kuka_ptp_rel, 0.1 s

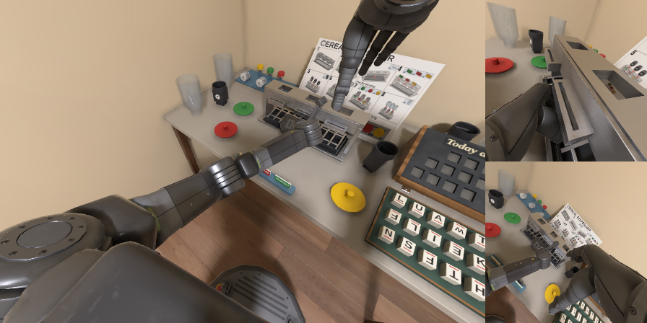R joints 124 16 -79 99 -96 100 -98, 437 12 383, 0 0 -100, 100 0 0, 96, tips 15 -12 123, 21 106 124, 4 106 125, -13 107 122, -28 104 102. L joints 57 -1 -46 53 -19 -73 135, 732 99 35, 71 -19 -67, -25 -97 2, 40, tips 15 -14 125, 15 -92 127, 7 -45 63, -11 -44 56, -22 -42 50. Torso joints 244. Base. Head 26 48. Camera 106 34 546, 54 29 -79, 43 -90 -4

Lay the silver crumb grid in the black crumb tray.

L: PTP_REL {A1 0.27, A2 -0.27, A3 0.03, A4 -0.59, A5 -0.03, A6 0.21, A7 0.04}
L: GRIP(24.6)
